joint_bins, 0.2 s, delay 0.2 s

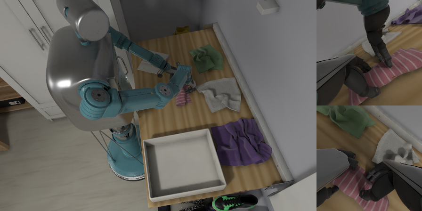R joints 60 -11 -89 41 55 -61 67, 451 87 807, -46 15 -88, 88 -6 -47, 40, tips 15 19 125, 21 74 125, 5 74 125. L joints 15 35 -48 101 5 -48 60, 433 155 800, 6 -21 -98, -100 2 -6, 57, tips 15 -13 125, 21 -83 125, 4 -86 125. Torso joints 392. Base. Camera 257 -713 1915, 1 55 -84, 98 -18 -11

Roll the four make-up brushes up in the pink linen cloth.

128 128 128 128 128 128 128 111 128 128 128 128 128 128 128 128 128 129 128 128 127 129 128 128 129 128 128 128 128 128 128 128 129 128 128 128 128 128
